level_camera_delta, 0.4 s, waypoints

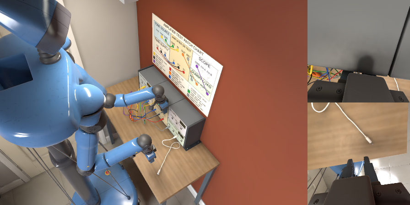R -21 1166 597, 12 99 7, 52 0 -86, 26. L 69 1137 948, 19 98 11, 52 0 -85, 23. Base. Camera 1318, 0 74 67, 100 0 0

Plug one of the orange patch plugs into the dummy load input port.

R500500500 L471460490500500500503 B500500500
